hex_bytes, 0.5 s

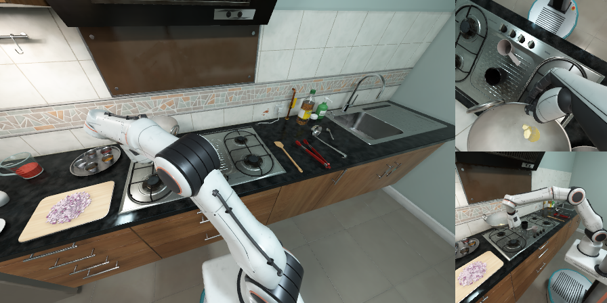R -356 504 601, -2 50 87, 32 83 -47, 0, tips 21 60 175, 31 79 178, 6 85 177, -17 85 172, -39 81 155. Base. Head -16 42. Camera 679, 0 67 74, 100 0 0

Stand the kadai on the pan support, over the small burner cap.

618A1C94181E7A27C0FFF80E7F87F8800800800800800800800800800800800800800800800800800
